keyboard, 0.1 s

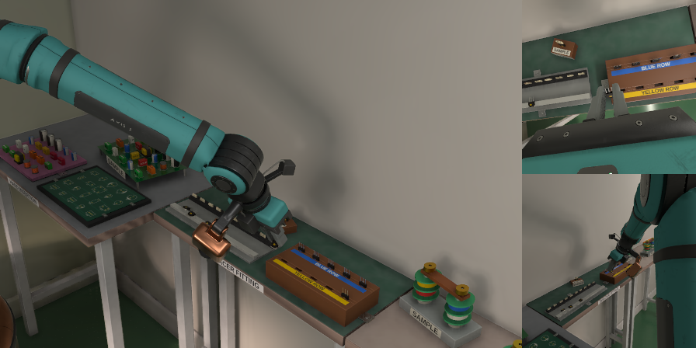R 35 679 1044, 35 87 34, 72 -2 -69, 14. Base. Camera 764, 0 46 89, 100 -1 0

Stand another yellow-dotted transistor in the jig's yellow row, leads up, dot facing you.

> d9 s10 i3 l3 x4
